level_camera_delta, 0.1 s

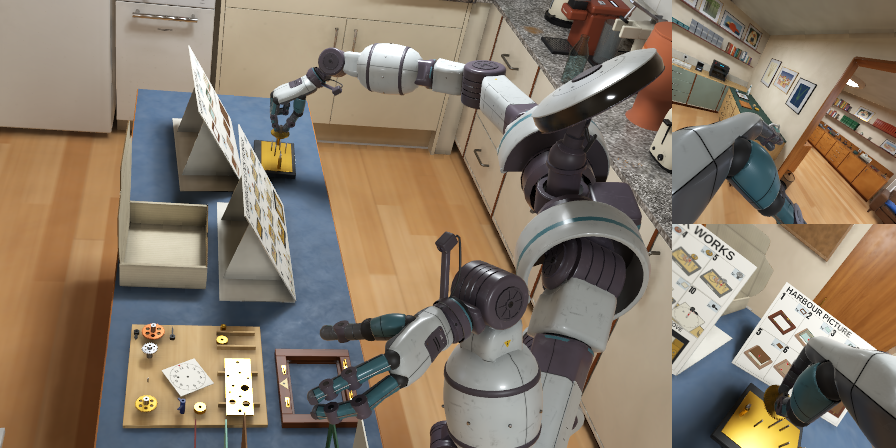R 21 1242 2194, -10 100 1, -98 -9 -18, 0, tips 22 45 153, 25 71 155, 9 55 79. L 107 787 776, -90 44 3, 9 11 99, 119, tips 21 14 152, 30 -130 154, 6 -130 154. Base. Camera 1396, 9 58 81, 99 -15 0

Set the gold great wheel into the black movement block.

R502503502500500500501t502511496i502489496m500500500 L500500500 B500500500
